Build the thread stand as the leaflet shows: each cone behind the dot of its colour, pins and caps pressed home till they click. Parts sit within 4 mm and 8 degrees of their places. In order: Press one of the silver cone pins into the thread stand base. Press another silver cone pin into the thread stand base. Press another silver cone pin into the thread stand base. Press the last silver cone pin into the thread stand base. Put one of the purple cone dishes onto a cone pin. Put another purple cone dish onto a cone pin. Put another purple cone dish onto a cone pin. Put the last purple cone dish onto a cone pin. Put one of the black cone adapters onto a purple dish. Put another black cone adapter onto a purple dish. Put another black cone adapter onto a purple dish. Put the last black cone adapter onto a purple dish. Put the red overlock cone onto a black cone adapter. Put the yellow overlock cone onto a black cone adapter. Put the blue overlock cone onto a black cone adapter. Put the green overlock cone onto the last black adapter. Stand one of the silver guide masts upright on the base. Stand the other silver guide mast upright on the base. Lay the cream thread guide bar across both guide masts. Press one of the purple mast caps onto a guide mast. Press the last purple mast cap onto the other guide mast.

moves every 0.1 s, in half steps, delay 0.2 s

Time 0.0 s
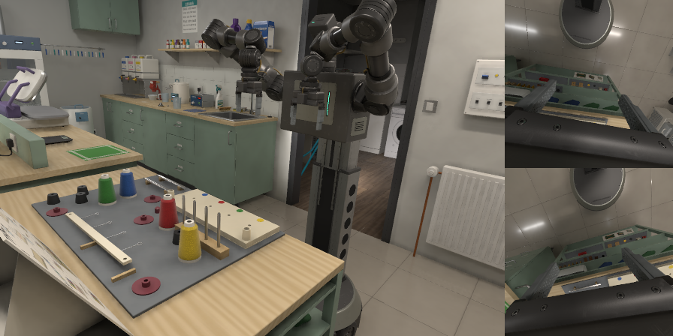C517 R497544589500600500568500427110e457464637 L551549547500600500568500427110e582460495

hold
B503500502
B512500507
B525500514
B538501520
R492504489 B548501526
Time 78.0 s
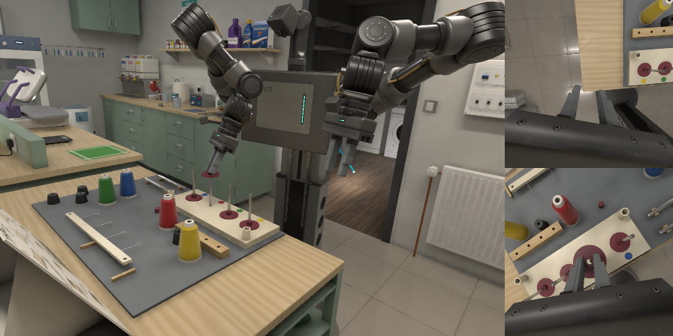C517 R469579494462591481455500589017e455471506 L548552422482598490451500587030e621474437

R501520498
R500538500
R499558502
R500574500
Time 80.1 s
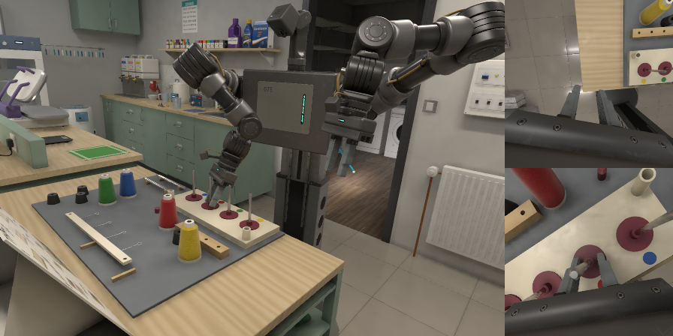C517 R469606494462591481455500589030e458497494 L548552422482598490451500587030e621474437

R499396502
R501394503
R500404500e489406551
R499432495500500500524e490432542
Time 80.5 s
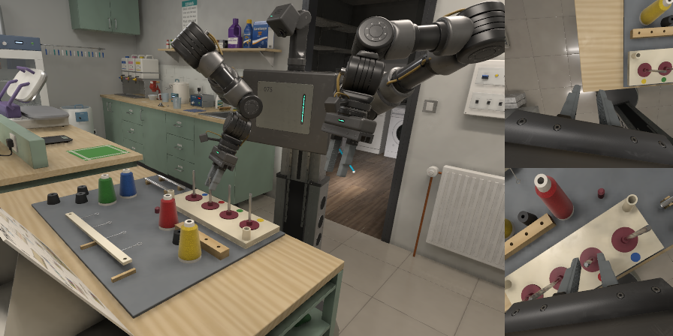C517 R468587494462591481455500589030e455479502 L548552422482598490451500587030e621474437

R497460489501498498500 L500500500
R492482474501496498500
R485494454502492497500
R479510433504486493500
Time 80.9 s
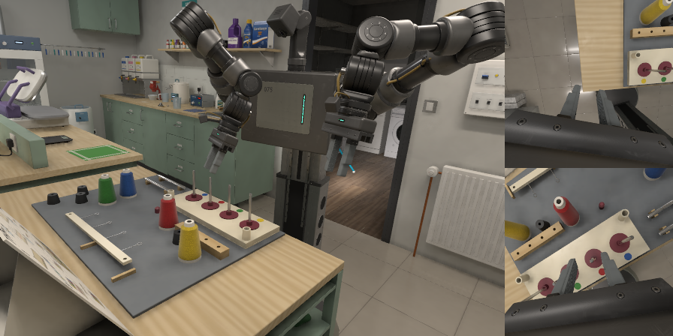C517 R468576492463591481454500589054e452469509 L548552422482598490451500587030e621474437

R473526411505482491500
R468538399505480491500e451550493
R467546396505478491500e463554488
R469552397505478491500e472558484
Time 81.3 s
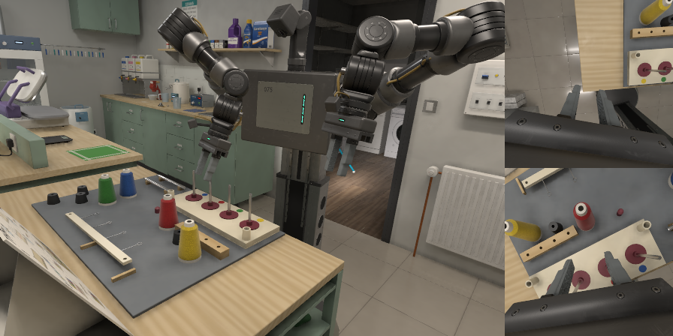C517 R463581475470593480444500583054e442477509 L548552422482598490451500587030e621474437

R469556397504478493500
R471552405504480493500
R474548416504482493500
R480538438503486495500
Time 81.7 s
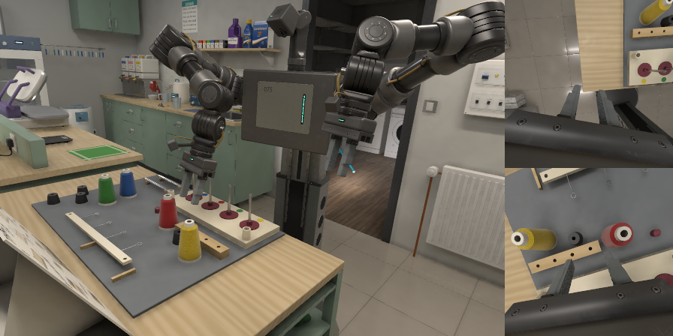C517 R456591455478596481432499574054e438489505 L548552422482598490451500587030e621474437

R489526459
R496512479498496499500
hold
hold
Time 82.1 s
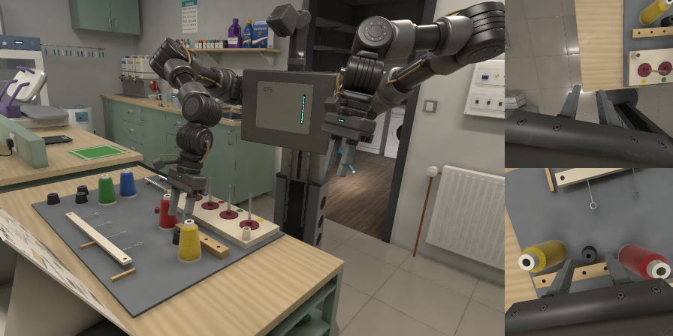C517 R453597445482597482428500569054e439496502 L548552422482598490451500587030e621474437

hold
hold
R500526500
R500552500
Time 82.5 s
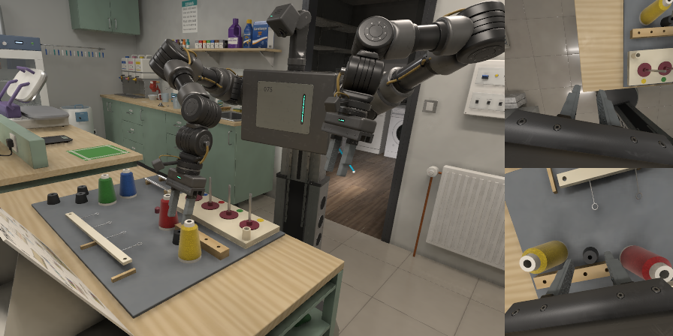C517 R453597445482597481427500569054e439496502 L548552422482598490451500587030e621474437

R502560501
R500552500e496550491
R500538500e491548495
R499524502e491532500
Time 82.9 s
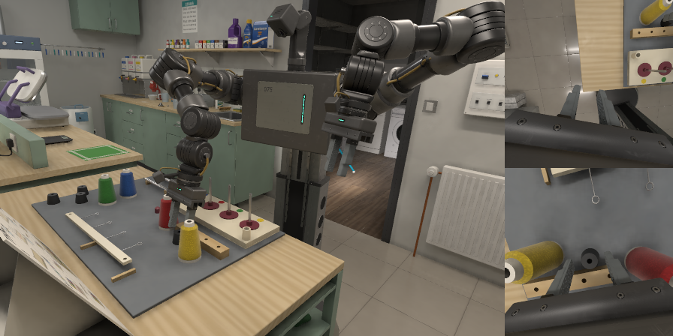C517 R454608445482597481427500569054e439504500 L548552422482598490451500587030e621474437

R500512500e496518500
hold
hold
R501500503500500500460
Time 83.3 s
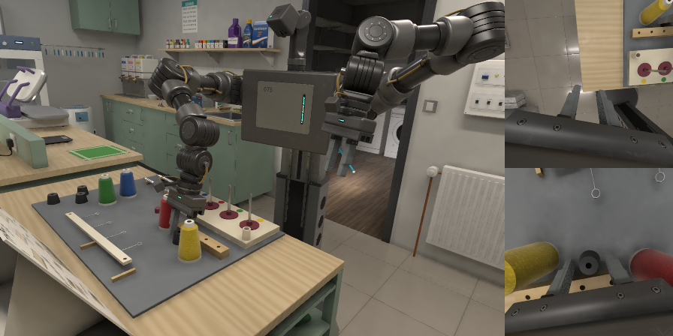C517 R453611445482597481428500569054e437509500 L548552422482598490451500587030e621474437

R501500503500500500460
R500498500500500500460
R500498500500500500464
hold
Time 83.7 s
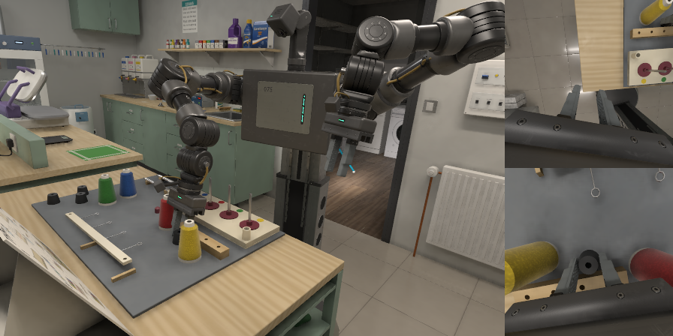C517 R453611445482596481428500569034e437509500 L548552422482598490451500587030e621474437

hold
R500500500
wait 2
R500478500
R503452502
R512430511
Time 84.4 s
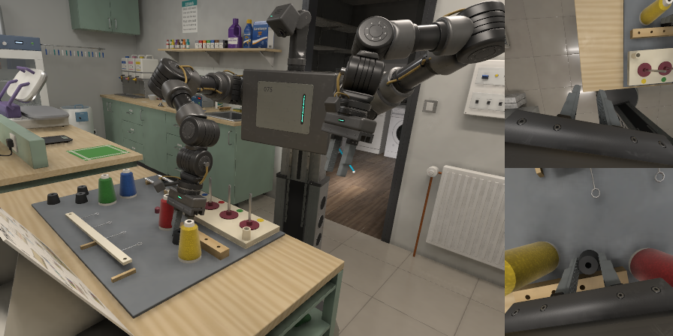C517 R454610445482597481427500569034e437508500 L548552422482598490451500587030e621474437

R526424527
R546420540
R560424553
R569432560e522436510
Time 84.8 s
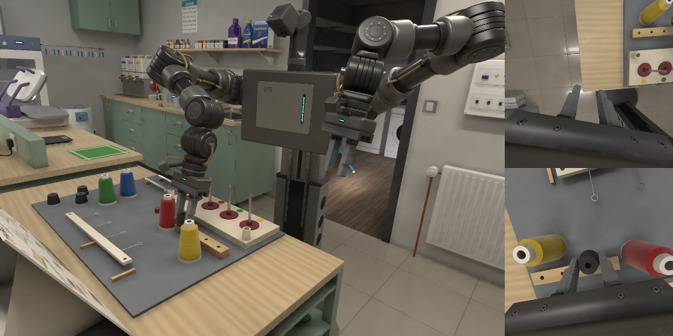C517 R459595449482596480427501569034e437497503 L548552422482598490451500587030e621474437

R575438566
R578444570
R581450572
R581458572
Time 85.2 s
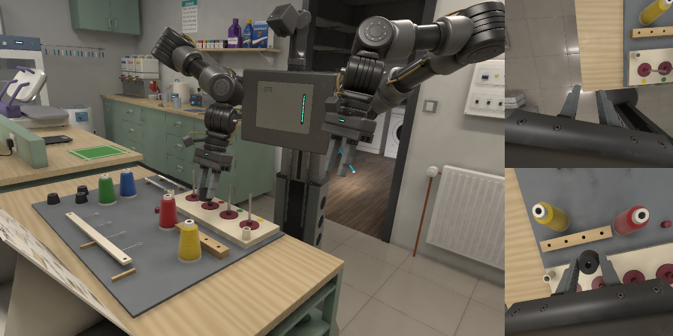C517 R474582462482596480427501569034e442485505 L548552422482598490451500587030e621474437

R578468570
R562484554
R542500535e534488492
R521510519
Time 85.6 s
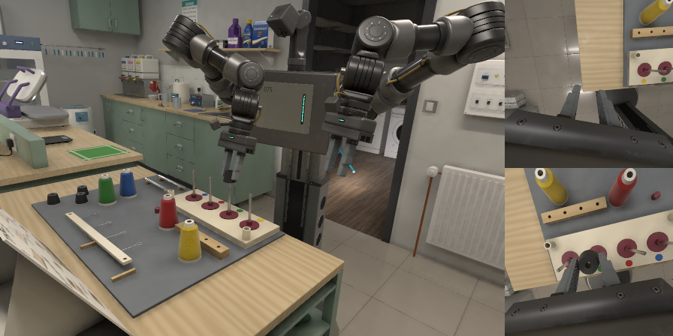C517 R488575476482596480427500569034e450478504 L548552422482598490451500587030e621474437

R510514510
R504510505
hold
hold
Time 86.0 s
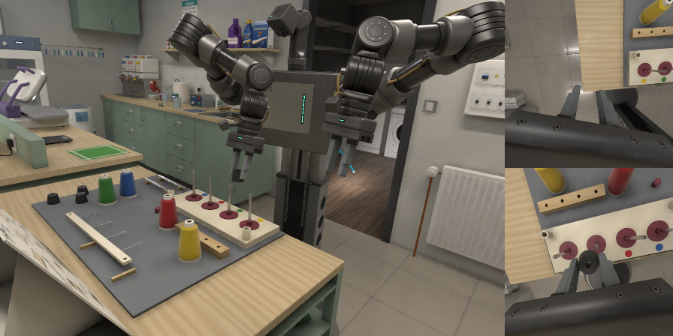C517 R492577478482596481428500569034e454478502 L548552422482598490451500587030e621474437

R486502501
R472502500
R468504500
R470506499
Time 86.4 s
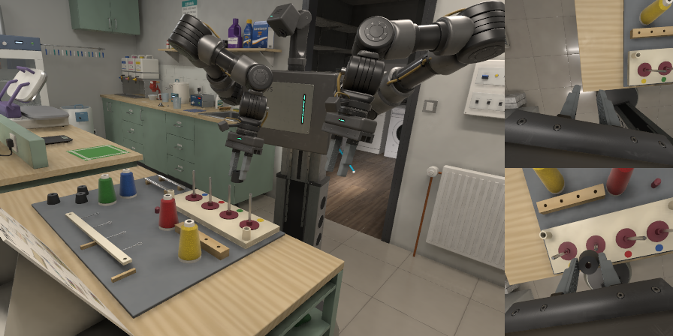C517 R489577478482596481427500569034e451479503 L548552422482598490451500587030e621474437

R484510500
R493514500
R500516500
R500516500
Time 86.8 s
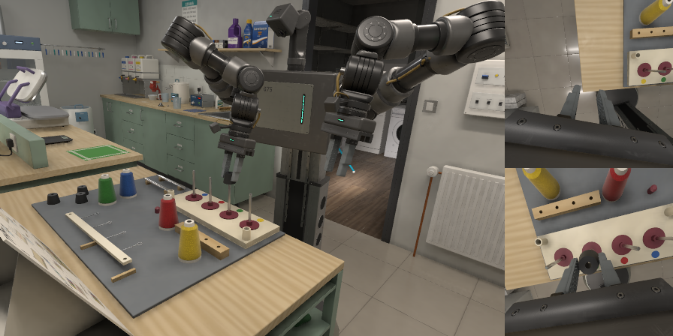C517 R485579478482597481428500569034e448481504 L548552422482598490451500587030e621474437

R500526500
R499540502
R501560503
R501574503
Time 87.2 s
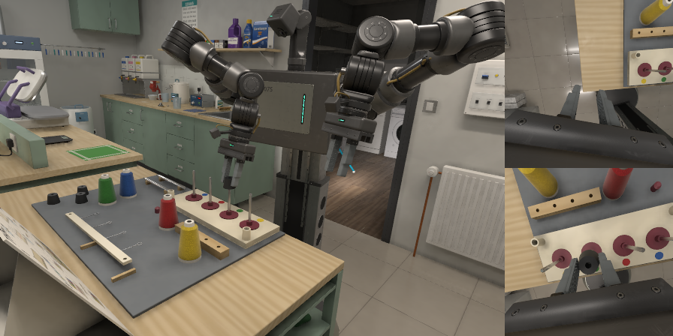C517 R485585478482597481428500569034e448485501 L548552422482598490451500587030e621474437

R502574501
R499564502e507548483
R499544502
R499524502
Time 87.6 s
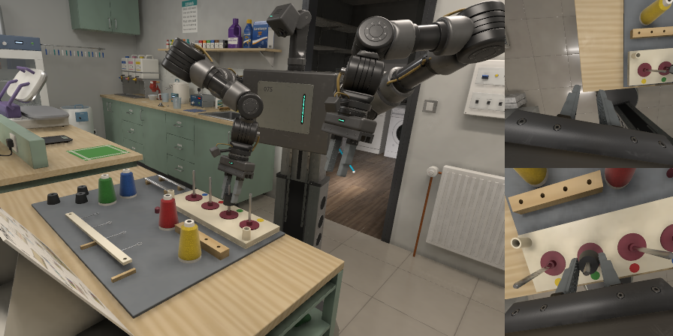C517 R485599478482597481428500569034e449497497 L548552422482598490451500587030e621474437

R502510501
R500504500
hold
hold
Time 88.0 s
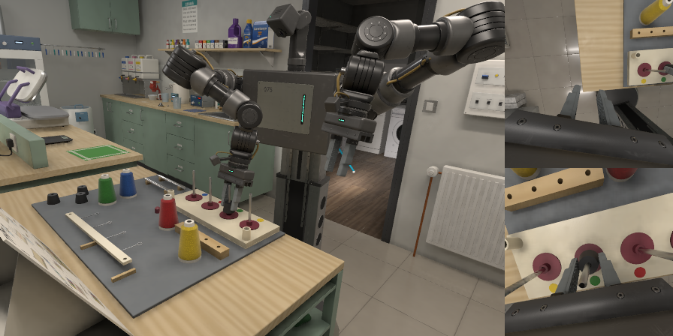C517 R485603479482596481428500569034e450499496 L548552422482598490451500587030e621474437

R500502500500500500514
R500502500500500500512
hold
hold
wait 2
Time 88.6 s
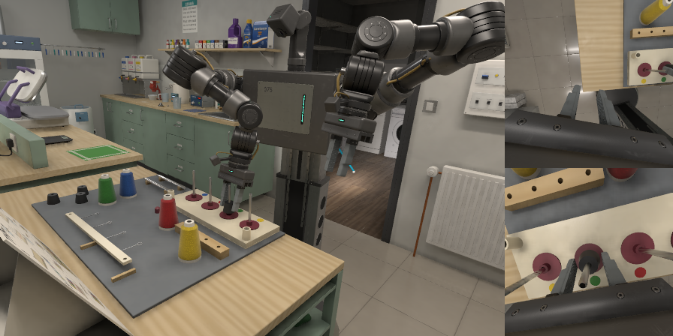C517 R485603479482596481428500569046e450500496 L548552422482598490451500587030e621474437

R499482502
R499452502
R500420500
R500400500
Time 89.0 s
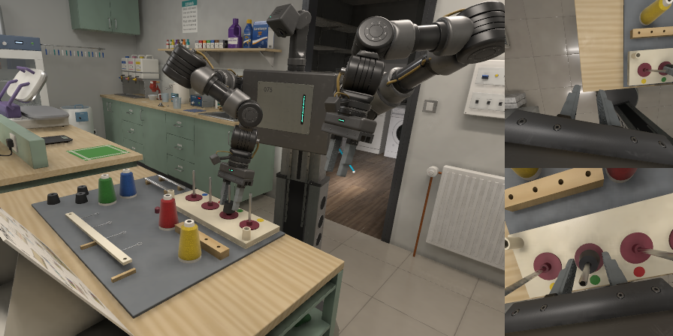C517 R485599479482596481427500569046e449496497 L548552422482598490451500587030e621474437

R495402501502500501508
R489422503
R468444507503498499500
R436460512504498498500e435466550
